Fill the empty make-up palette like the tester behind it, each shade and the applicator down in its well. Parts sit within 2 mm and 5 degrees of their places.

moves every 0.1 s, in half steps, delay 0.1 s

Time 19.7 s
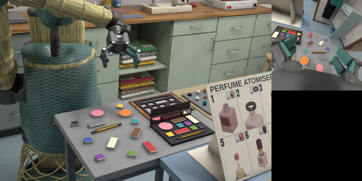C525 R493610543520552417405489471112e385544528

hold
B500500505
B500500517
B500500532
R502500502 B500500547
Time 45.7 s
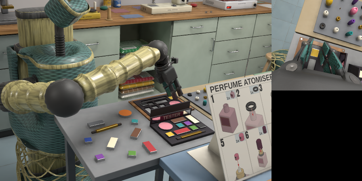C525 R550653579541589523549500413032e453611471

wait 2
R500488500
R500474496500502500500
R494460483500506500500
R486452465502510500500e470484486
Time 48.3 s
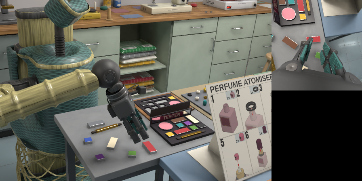C525 R509644477547588503505501400035e373625440

R493536479500510500500
R499524492500508500500
R500512500
hold
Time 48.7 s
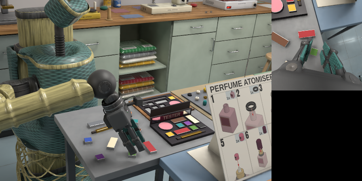C525 R508651473547588500499501400035e368629440

hold
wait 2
R502508504498498502500
R505514505498498502495
R504514503
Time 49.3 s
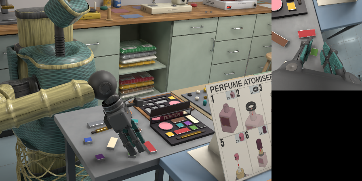C525 R508652473546589500499500400035e369629440

R500508502
R500504500
hold
R500500500500500500494
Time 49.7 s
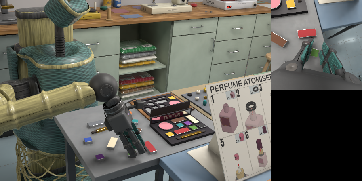C525 R508654473546589500499500400030e369630439

hold
hold
hold
R500488502
R501476506500498500500
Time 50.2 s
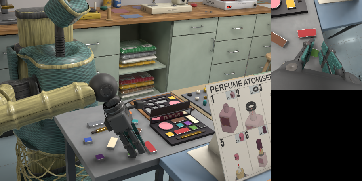C525 R508654473546589500499500400026e369630439

R503468526498492498500
R504470552498488498500
R508478580498486498500e529484503
R510490600498486496500e536488502
